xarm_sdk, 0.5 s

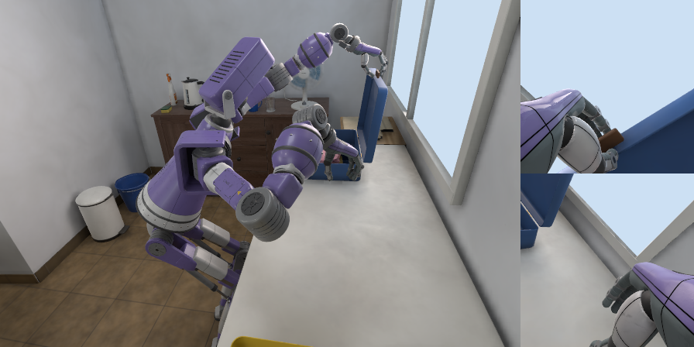R 471 -221 222, 0 0 -100, 99 17 0, 47, tips 15 16 124, 21 78 125, 4 78 125, -12 77 122. L 732 243 405, 25 -5 -97, -95 20 -25, 16, tips 16 -37 121, 21 -67 124, 4 -69 124, -13 -73 122. Base. Camera 228 -999 690, 0 87 -49, 100 -4 -7
right.set_servo_cartesian([470.8, -220.6, 222.3, 180.0, -0.1, 99.9])
right.set_gripper_position(416)
right.move_thumb(15.1, 15.8, 124.0)
right.move_index(21.0, 77.7, 125.5)
right.move_middle(4.1, 77.9, 125.2)
right.move_ring(-12.3, 77.4, 121.8)
left.set_servo_cartesian([731.6, 242.8, 405.3, -165.4, -0.2, -101.9])
left.set_gripper_position(139)
left.move_thumb(16.1, -37.0, 120.8)
left.move_index(21.0, -67.0, 124.4)
left.move_middle(4.0, -68.6, 124.5)
left.move_ring(-12.6, -72.6, 121.5)
base.move(0.0, 0.0, 0.0)

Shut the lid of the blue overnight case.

right.set_servo_cartesian([470.6, -220.3, 222.6, 180.0, -0.1, 99.9])
right.set_gripper_position(418)
right.move_thumb(14.6, 15.5, 124.1)
right.move_index(21.0, 77.7, 124.7)
left.set_servo_cartesian([694.9, 251.9, 410.7, -169.1, 0.1, -101.9])
left.set_gripper_position(290)
left.move_thumb(14.8, -23.0, 124.8)
left.move_index(20.9, -70.2, 125.3)
left.move_middle(4.0, -69.8, 125.2)
left.move_ring(-12.6, -70.3, 121.5)
base.move(0.0, 0.1, 0.0)
